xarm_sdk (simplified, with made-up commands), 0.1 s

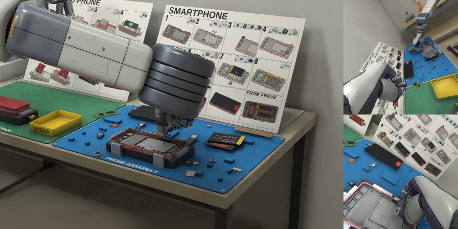R 502 -395 37, -1 14 -99, 97 -24 -5, 0, tips 18 36 107, 19 53 107, 7 45 65, -10 42 57, -22 41 52. L 664 -38 227, -5 -20 -98, -3 98 -20, 0, tips 14 -39 123, 22 -48 125, 4 -49 124, -12 -51 122, -28 -53 110. Base. Camera -652 -806 561, 88 31 -36, 32 -95 -1
right.set_servo_cartesian([501.8, -394.5, 37.3, -177.3, -7.8, 76.0])
right.set_gripper_position(0)
right.move_thumb(17.8, 36.3, 106.7)
right.move_index(18.9, 53.4, 107.4)
right.move_middle(6.7, 44.9, 64.8)
right.move_ring(-9.7, 42.3, 57.2)
right.move_little(-21.7, 41.3, 52.4)
left.set_servo_cartesian([664.3, -37.7, 227.4, -168.5, -3.1, -179.0])
left.set_gripper_position(0)
left.move_thumb(13.9, -38.9, 123.5)
left.move_index(21.8, -47.9, 124.8)
left.move_middle(4.2, -49.0, 124.3)
left.move_ring(-12.4, -50.9, 121.8)
left.move_little(-27.9, -52.5, 109.6)
base.move(0.0, 0.0, 0.0)

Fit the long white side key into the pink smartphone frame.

right.set_servo_cartesian([501.4, -394.3, 36.4, -172.4, -13.2, 74.6])
right.move_thumb(18.0, 41.3, 103.8)
right.move_index(19.9, 50.5, 106.5)
right.move_middle(6.7, 45.0, 64.8)
right.move_ring(-9.8, 42.0, 57.4)
right.move_little(-21.2, 40.9, 52.8)
left.set_servo_cartesian([664.3, -37.8, 227.4, -168.5, -3.1, -179.0])
left.move_thumb(14.1, -42.4, 122.3)
left.move_index(22.1, -50.2, 124.8)
left.move_middle(4.2, -48.7, 124.2)
left.move_ring(-12.4, -50.8, 121.8)
left.move_little(-27.8, -52.5, 109.6)
base.move(0.1, 0.2, 0.0)
